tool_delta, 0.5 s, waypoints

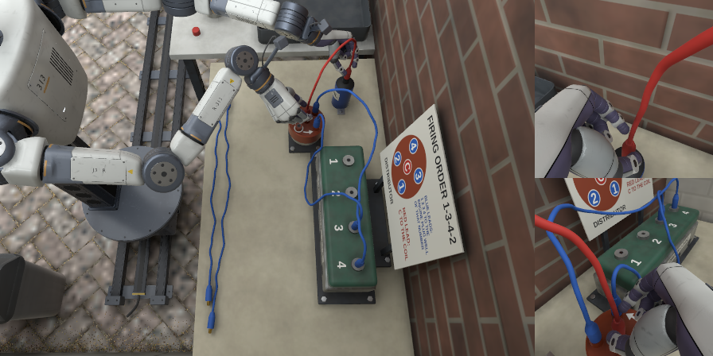R 75 860 527, 59 78 22, 35 0 -94, 13, tips 15 27 124, 15 67 125, 6 43 74, -10 39 65, -21 38 58. L 200 861 663, 39 79 -47, -76 0 -65, 13, tips 16 -27 124, 15 -67 125, 7 -43 72, -10 -40 65, -21 -39 59. Base. Camera 1031, -3 93 36, 100 3 0

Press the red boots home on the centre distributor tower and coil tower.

R499499500500500500493t500506500i500494500m500501501r500500501l500501501 L500500500500500500493t499496500i500507500m500500502r500499501l500500499 B500500500
